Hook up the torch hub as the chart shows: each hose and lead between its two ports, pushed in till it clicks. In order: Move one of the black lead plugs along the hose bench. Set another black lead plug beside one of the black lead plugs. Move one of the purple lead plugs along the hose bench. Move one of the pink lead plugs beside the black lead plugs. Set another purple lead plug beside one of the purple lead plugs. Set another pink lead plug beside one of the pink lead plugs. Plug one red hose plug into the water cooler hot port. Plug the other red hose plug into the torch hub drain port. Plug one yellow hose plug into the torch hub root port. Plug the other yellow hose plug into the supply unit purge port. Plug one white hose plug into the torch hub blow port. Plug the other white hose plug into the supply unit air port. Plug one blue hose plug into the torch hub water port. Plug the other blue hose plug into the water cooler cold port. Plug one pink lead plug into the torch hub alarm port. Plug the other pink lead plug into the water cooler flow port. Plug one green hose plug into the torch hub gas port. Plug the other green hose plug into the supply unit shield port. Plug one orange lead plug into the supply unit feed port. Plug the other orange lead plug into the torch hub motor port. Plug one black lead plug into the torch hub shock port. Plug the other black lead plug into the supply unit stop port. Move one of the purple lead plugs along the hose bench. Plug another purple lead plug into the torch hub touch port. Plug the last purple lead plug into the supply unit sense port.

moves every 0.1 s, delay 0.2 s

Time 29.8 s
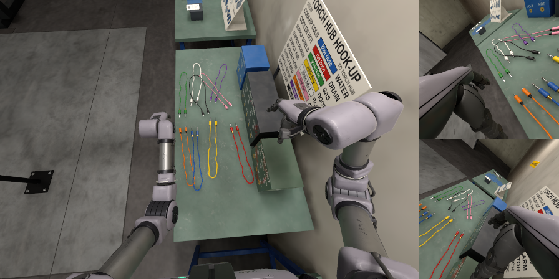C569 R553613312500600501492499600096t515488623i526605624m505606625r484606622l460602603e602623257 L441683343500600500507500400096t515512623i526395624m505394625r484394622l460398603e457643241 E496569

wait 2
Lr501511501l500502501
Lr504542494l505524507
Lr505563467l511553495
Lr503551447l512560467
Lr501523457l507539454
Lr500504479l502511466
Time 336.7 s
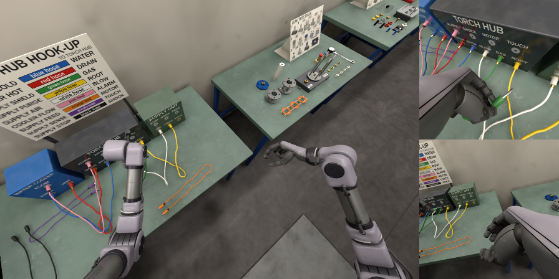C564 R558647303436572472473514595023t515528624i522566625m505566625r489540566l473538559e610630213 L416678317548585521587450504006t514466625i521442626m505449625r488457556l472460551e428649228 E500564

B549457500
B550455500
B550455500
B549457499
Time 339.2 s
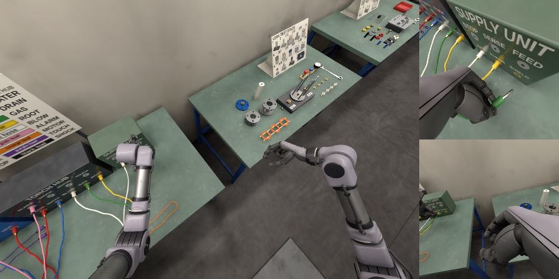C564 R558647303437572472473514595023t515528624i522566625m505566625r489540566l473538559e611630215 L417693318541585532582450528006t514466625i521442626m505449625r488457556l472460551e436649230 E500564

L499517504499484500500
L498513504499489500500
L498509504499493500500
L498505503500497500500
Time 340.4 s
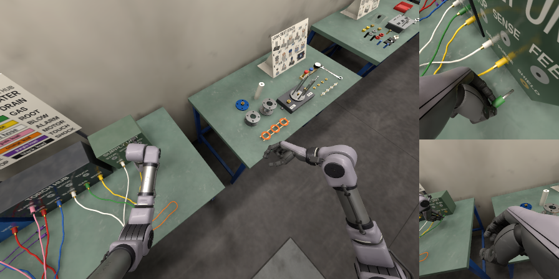C564 R558647303437572472473514595023t515528624i522566625m505566625r489540566l473538559e611630215 L414703323532585541574451545005t514466625i521442626m505449625r488457556l472460551e436648234 E500564

L494499508
L495499507
L495500507
L496500505
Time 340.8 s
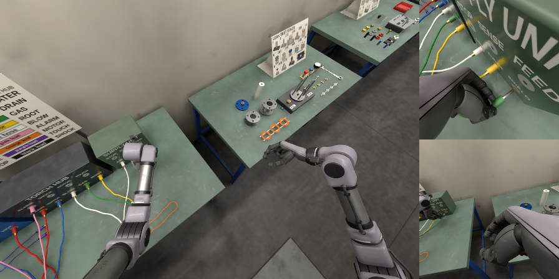C564 R558647303437572472473514595023t515528624i522566625m505566625r489540566l473538559e611630215 L410703326533585542577450540005t514466625i521442626m505449625r488457556l472460551e434647237 E500564

L497500503
L499500502
hold
hold
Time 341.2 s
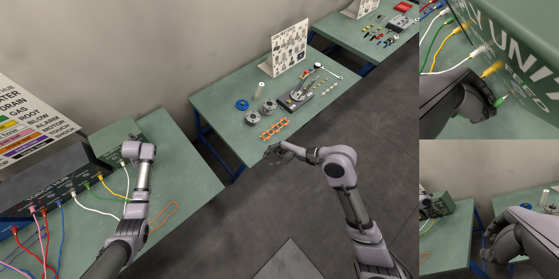C564 R558647303437572472473514595023t515528624i522566625m505566625r489540566l473538559e611630215 L409703328533585542577450540005t514466625i521443626m505449625r488457556l472460551e433646238 E500564

hold
L497498503501500501500t503481494i499511496m500509496r500501501l500500501
L495496507t504472489i499515494m500513493
L493495509502499501500t505471488i499516493
L492495511t506467485i499518492m500515491r500499500
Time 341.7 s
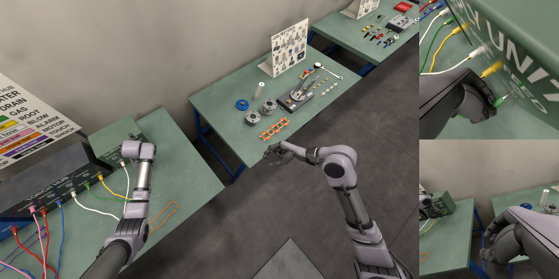C564 R558647303437572472473514595023t515528624i522566625m505566625r489540566l473538559e611630215 L408702329533585542577451540005t513466625i521443626m505449625r488458556l472460551e433646239 E500564

L491496512t506464483i498520492m500517490l500500499
L490495514t507461480i498521490m500518488
L490494515
L491495514i498521490m500519489
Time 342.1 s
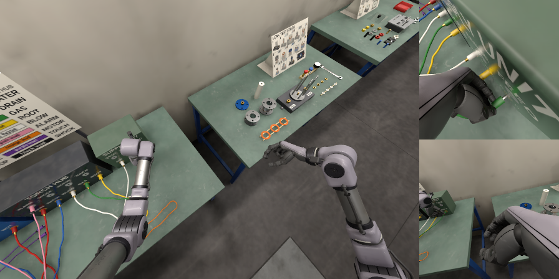C564 R558647303437572471473514595023t515528624i522566625m505566625r489540566l473538559e611629215 L406702331532585542577450540003t512465625i521444626m505450625r488457556l472460551e431645242 E500564

Lt507465484i498519492m500516491
L494495509t506470488i499516494m500514493r500501500l500500501
Lt506475491i499513495m500512494r500501501
Lt505479493i499511496m500510495r500501502l500501502
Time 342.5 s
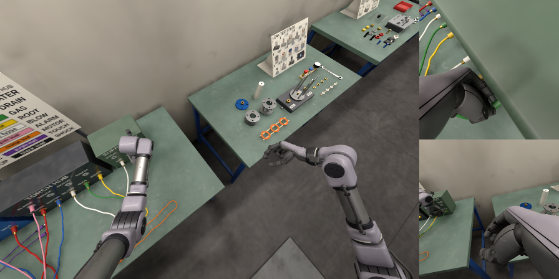C564 R558647302437572471473514595023t515528624i522566625m505566625r489540566l473538559e611629215 L405702333532585542577451541003t511466625i521445626m505450626r488457556l472460551e431644244 E500564

L496495508t505482495i499509497m500508496r500501502l500501502
L499498505501500500500t505487496i500504498m500502497r500501503l500501503
L501501502499501500500t505497498i500495499m500492499r500501505l500501504
L501501501t504504499i501490500m500484501r500501506l500502506
L500500501500500500500t504506500i501490500m500485500r500501505l500501504
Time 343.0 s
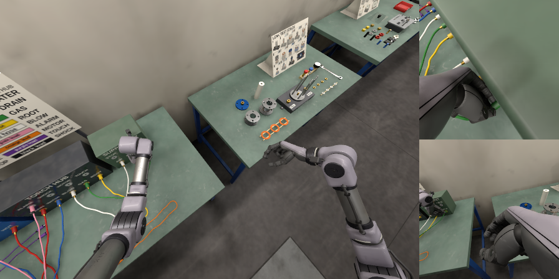C564 R558647303437572472473514595023t515528624i522566625m505566625r489540566l473538559e611630215 L405703333532585542577451540006t511467625i521443626m505448625r488459560l473461555e431644244 E500564

L499499499t504506500m500491500r500501504l500501503
L500497496t502504500i500498500m500498499l500500501
L503488486500502500500t500501500r500500501
L507480477500505501500t499499500
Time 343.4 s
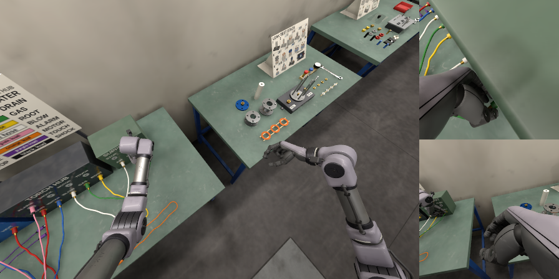C564 R558647303437572472473514595023t515528624i522566625m505566625r489540566l473538559e611630215 L405702332532585542577451541023t516473624i522434626m505435625r489460566l473463559e431644243 E500564

L512477472501510502500
L517477472503515503500
L516477476504519504500
L513478482504522504500
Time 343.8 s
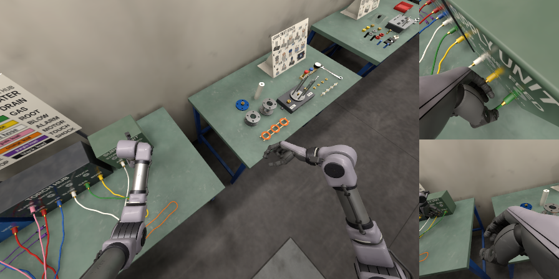C564 R558647303437572472473514595023t515528624i522566625m505566625r489540566l473538559e611630215 L409694323535585540582452532023t515472624i522434626m505434625r489460566l473462559e432649230 E500564

L511478488504523504500
L509479492505523504500
L508481495505523503500
L506482496506523503500
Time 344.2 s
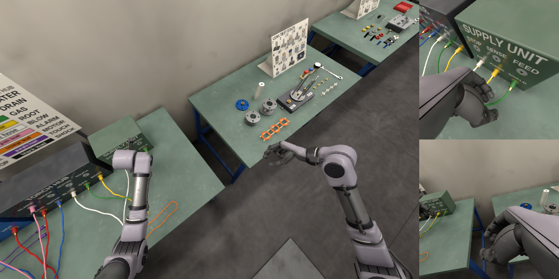C564 R558647303437572472473514595023t515528624i522566625m505566625r489540566l473538559e611630215 L415683315541585532590458497022t515472624i522434626m505434625r489460566l473462559e433651220 E500564

L505482498506523503500
L504483500507524502500
L503483503507524501500
L501484504507523500500
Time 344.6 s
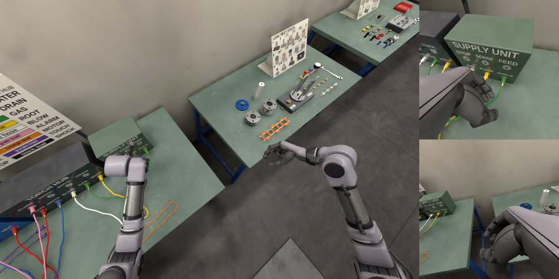C564 R558647303437572472473514595023t515528624i522566625m505566625r489540566l473538559e611630215 L418676314547585524585463463022t515472624i522434626m505434625r489460566l473462559e428651215 E500564

L502485504507523500500
L504486501507523499500
L506486498507523498500
L508486497507523498500
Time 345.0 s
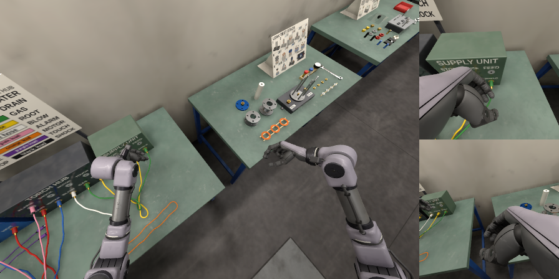C564 R558647303437572472473514595023t515528624i522566625m505566625r489540566l473538559e611630215 L419670315553583517570468436022t515472624i522434626m505434625r489460566l473462559e416648212 E500564

L509487495506523497500
L511487493506523496500
L511487493506522496500
L512486493505522496500
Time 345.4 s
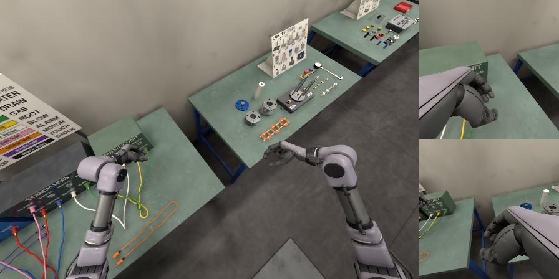C564 R558647303437572472473514595023t515528624i522566625m505566625r489540566l473538559e611630215 L423664313559581505544474414022t515472624i522434626m505434625r489460566l473462559e402643209 E500564

L513486492504522495500
L513485491504522494500
L514483491504521494500
L514482492504520494500
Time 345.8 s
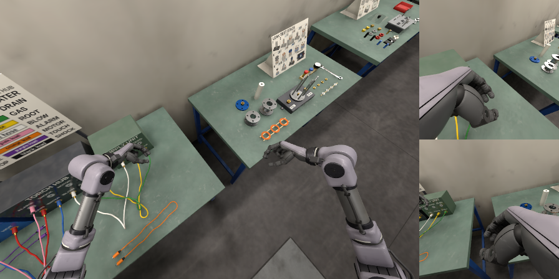C564 R558647303437572472473514595023t515528624i522566625m505566625r489540566l473538559e611630215 L429658309563578491512479403022t515472624i522434626m505434625r489460566l473462559e390635209 E500564

L514482492503518494500
L513482492502516495500
L510486494501512497500
L507490496500508498500
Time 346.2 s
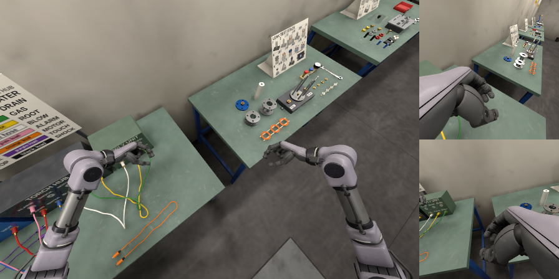C564 R558647303437572472473514595023t515528624i522566625m505566625r489540566l473538559e611630215 L435651305564574477483485403022t515472624i522434626m505434625r489460566l473462559e385631213 E500564

hold
hold
L500500500
hold
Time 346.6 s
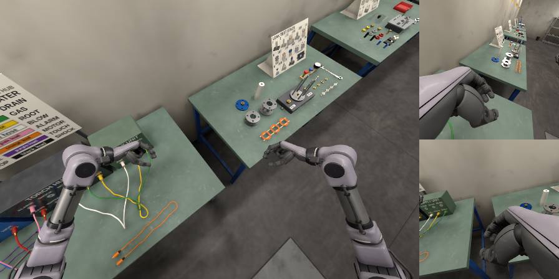C564 R558647303437572472473514595023t515528624i522566625m505566625r489540566l473538559e611630215 L437647303563572471473486405022t515472624i522434626m505434625r489460566l473462559e384630215 E500564

B500501500
B499505505
B499511513
B498520522
B497529531
